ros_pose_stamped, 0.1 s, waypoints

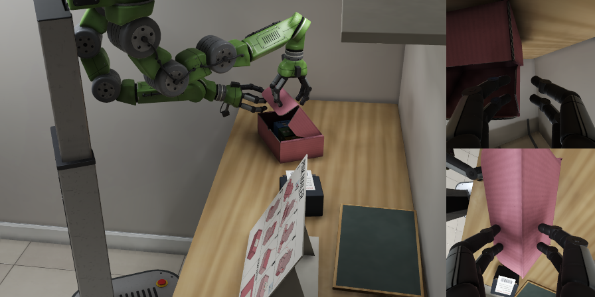R 607 -37 1048, -7 0 -100, 100 -2 -7, 62, tips 18 -41 146, 18 37 146, -18 37 146, -18 -40 146. L 572 119 989, 95 -12 -27, 15 98 11, 33, tips 18 25 146, 18 -25 146, -18 -24 147, -18 25 146. Base. Camera -163 -1822 1931, 25 84 -48, 95 -30 -3
right_pose: {position: {x: 0.6068, y: -0.0367, z: 1.0485}, orientation: {x: -0.715, y: -0.698, z: 0.023, w: 0.024}}
right_gripper: {position: 0.0623}
right_thumb: {thumb_x: 0.0185, thumb_y: -0.0410, thumb_z: 0.1462}
right_index: {index_x: 0.0184, index_y: 0.0373, index_z: 0.1463}
right_middle: {middle_x: -0.0184, middle_y: 0.0370, middle_z: 0.1463}
right_ring: {ring_x: -0.0184, ring_y: -0.0401, ring_z: 0.1461}
left_pose: {position: {x: 0.5716, y: 0.1186, z: 0.9894}, orientation: {x: 0.095, y: 0.792, z: -0.003, w: 0.603}}
left_gripper: {position: 0.0335}
left_thumb: {thumb_x: 0.0181, thumb_y: 0.0247, thumb_z: 0.1462}
left_index: {index_x: 0.0184, index_y: -0.0248, index_z: 0.1463}
left_middle: {middle_x: -0.0184, middle_y: -0.0242, middle_z: 0.1465}
left_ring: {ring_x: -0.0184, ring_y: 0.0249, ring_z: 0.1463}
base: {forward: 0.0000, left: 0.0000, turn_left: 0.000}

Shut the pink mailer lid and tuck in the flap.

right_pose: {position: {x: 0.6078, y: -0.0375, z: 1.0469}, orientation: {x: -0.715, y: -0.699, z: 0.020, w: 0.020}}
right_gripper: {position: 0.0617}
right_thumb: {thumb_x: 0.0185, thumb_y: -0.0400, thumb_z: 0.1463}
right_index: {index_x: 0.0184, index_y: 0.0377, index_z: 0.1463}
right_middle: {middle_x: -0.0184, middle_y: 0.0374, middle_z: 0.1463}
right_ring: {ring_x: -0.0184, ring_y: -0.0375, ring_z: 0.1462}
left_pose: {position: {x: 0.5701, y: 0.1715, z: 1.0001}, orientation: {x: 0.048, y: 0.833, z: 0.019, w: 0.551}}
left_gripper: {position: 0.0332}
left_thumb: {thumb_x: 0.0181, thumb_y: 0.0242, thumb_z: 0.1461}
left_index: {index_x: 0.0184, index_y: -0.0251, index_z: 0.1461}
left_middle: {middle_x: -0.0184, middle_y: -0.0238, middle_z: 0.1464}
left_ring: {ring_x: -0.0184, ring_y: 0.0247, ring_z: 0.1458}
base: {forward: -0.0001, left: -0.0002, turn_left: 0.000}
